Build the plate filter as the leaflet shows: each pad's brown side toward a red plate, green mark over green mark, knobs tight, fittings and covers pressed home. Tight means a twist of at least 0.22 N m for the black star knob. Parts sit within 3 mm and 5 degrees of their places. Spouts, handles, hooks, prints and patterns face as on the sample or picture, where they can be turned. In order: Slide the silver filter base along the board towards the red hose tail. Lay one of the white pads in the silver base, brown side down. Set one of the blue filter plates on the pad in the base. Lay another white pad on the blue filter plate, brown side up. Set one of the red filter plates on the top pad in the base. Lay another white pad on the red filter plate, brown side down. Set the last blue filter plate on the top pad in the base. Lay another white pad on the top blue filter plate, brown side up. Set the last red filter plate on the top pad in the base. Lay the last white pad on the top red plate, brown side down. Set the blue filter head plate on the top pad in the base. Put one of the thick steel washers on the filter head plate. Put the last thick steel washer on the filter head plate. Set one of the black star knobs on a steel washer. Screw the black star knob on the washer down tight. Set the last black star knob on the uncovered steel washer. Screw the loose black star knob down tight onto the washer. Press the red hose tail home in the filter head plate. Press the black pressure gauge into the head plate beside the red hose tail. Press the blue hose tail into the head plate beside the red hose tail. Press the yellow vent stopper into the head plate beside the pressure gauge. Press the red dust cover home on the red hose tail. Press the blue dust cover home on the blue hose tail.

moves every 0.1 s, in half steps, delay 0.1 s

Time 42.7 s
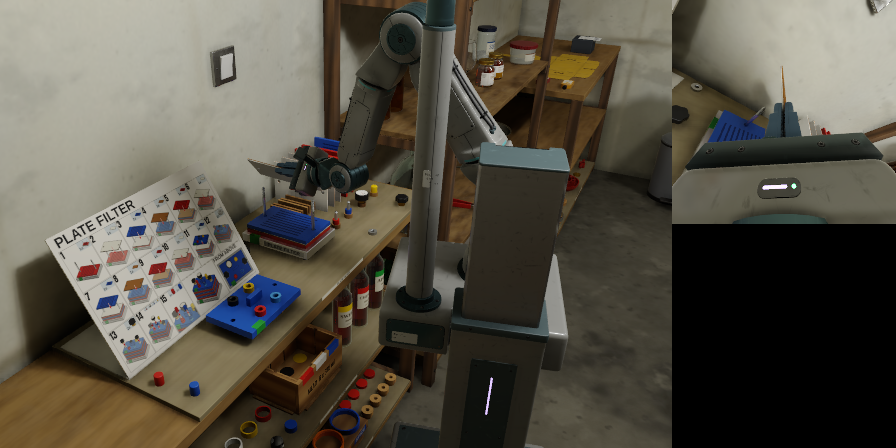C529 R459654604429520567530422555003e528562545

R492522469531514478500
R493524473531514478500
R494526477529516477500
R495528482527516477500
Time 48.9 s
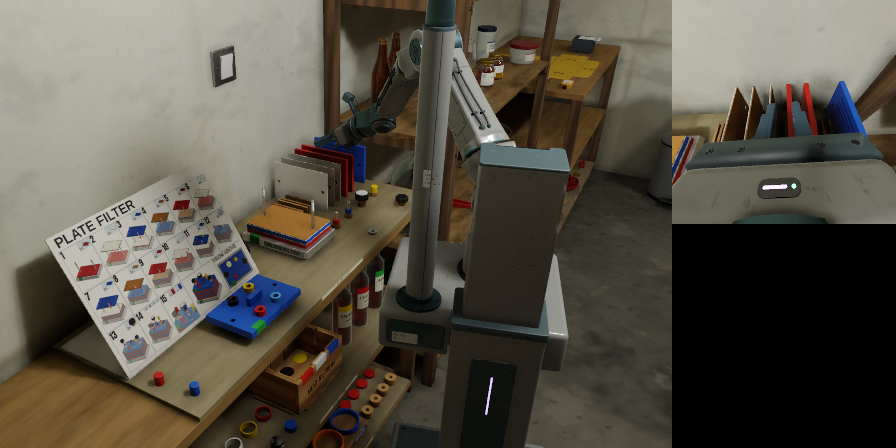C529 R483665682424548543549498587022e550579595

hold
hold
hold
hold
hold
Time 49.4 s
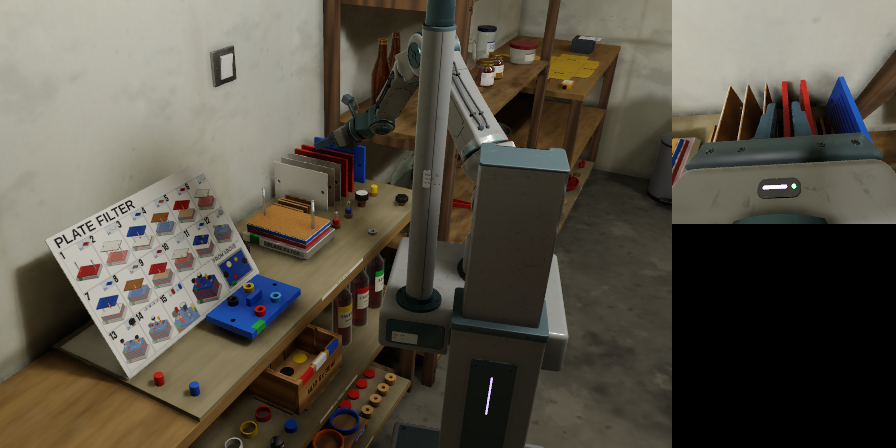C529 R483666683424549543549499587022e550580596

hold
R500508500
R499518502
R501532502
R501540502
R502538501500502500500
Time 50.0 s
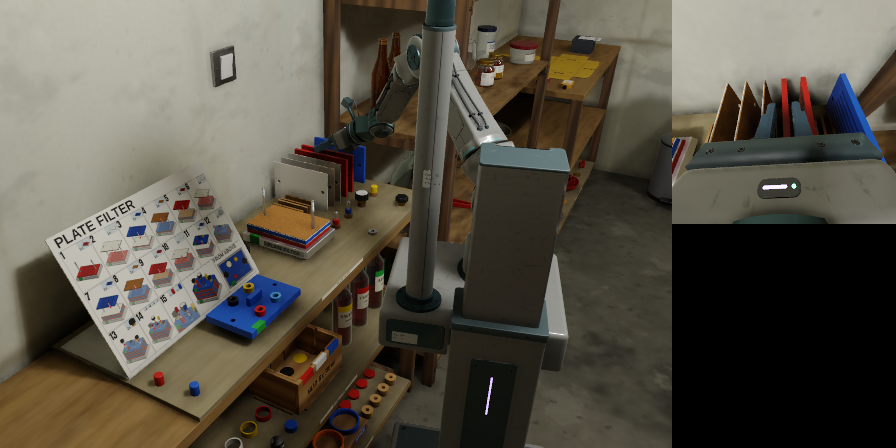C529 R483671683424549543549499587022e549583598

R500526500
R499512498
R500504500
R500500500
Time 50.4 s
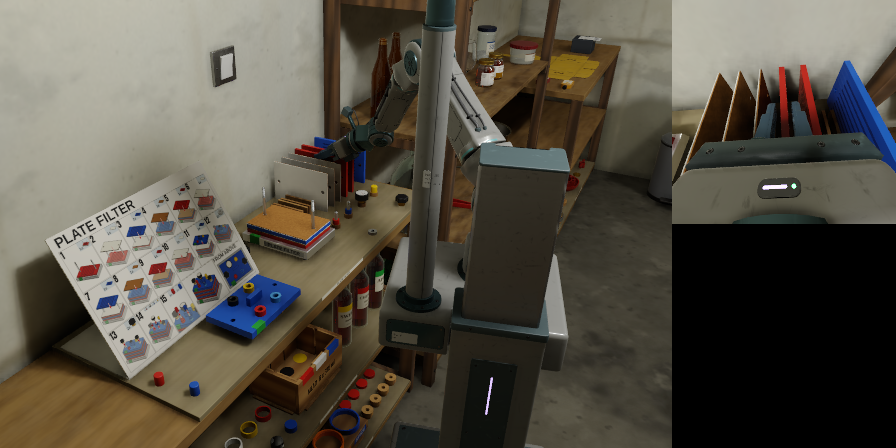C529 R483675683425549544550499587022e548585599

R500500500500500500478
hold
hold
hold
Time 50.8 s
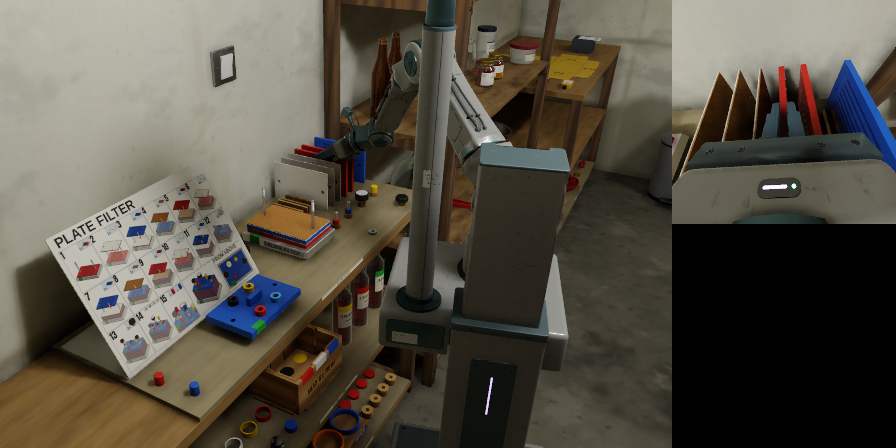C529 R483676683425549544550499587009e548585599

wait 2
R500484500
R502466501
R504434499
R507412496e512450464
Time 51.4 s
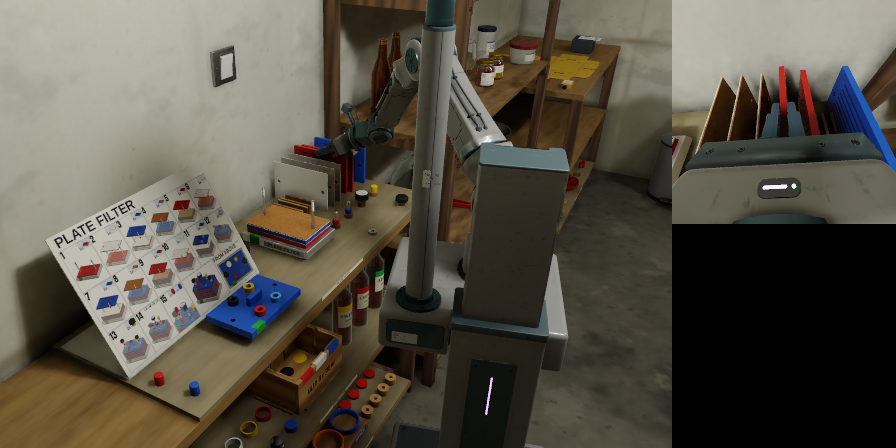C529 R483670683425549544550499587009e550582597

R510392495
R511388491
R513398491502498501500
R509412484506494502500
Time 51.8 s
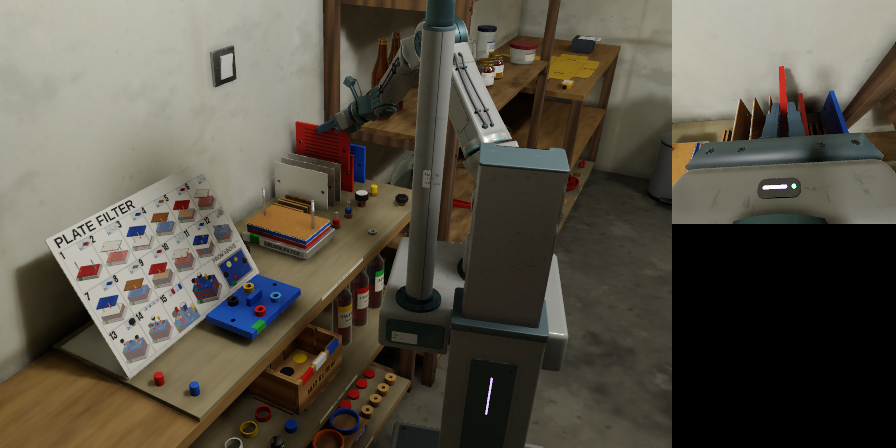C529 R485649681425549544550499587009e554570588

R500424465510490503500
R491428443513486504500
R480440417517482505500
R472456402522482504500
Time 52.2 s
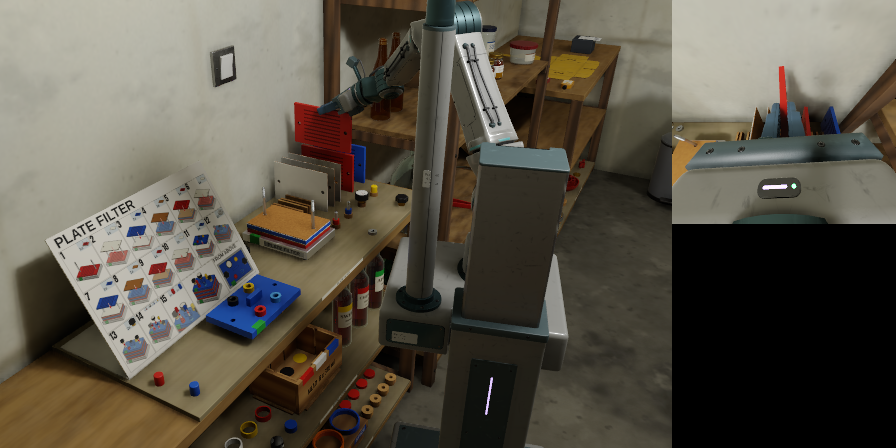C529 R484635671420543541542492590009e558562579

R464476392524484505500
R463486390527486501500e497466439
R463496390529490500500
R462502392534494499500
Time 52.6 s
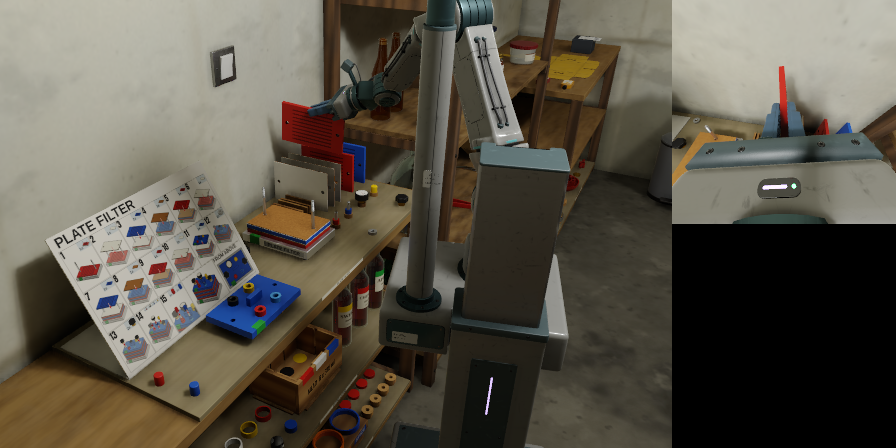C529 R477631649415535540534476591009e558555567

R463510396537498496500
R464516400538500492500
R464520407538502490500
R468522414538506490500
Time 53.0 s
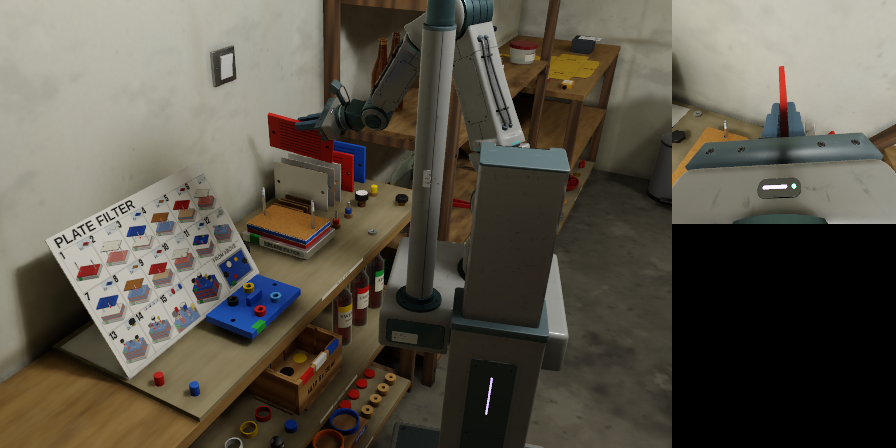C529 R469634629416527548532453582009e554552557

R472524423537508488500
R474526430535510485500
R477530435536512483500
R478532440537514481500
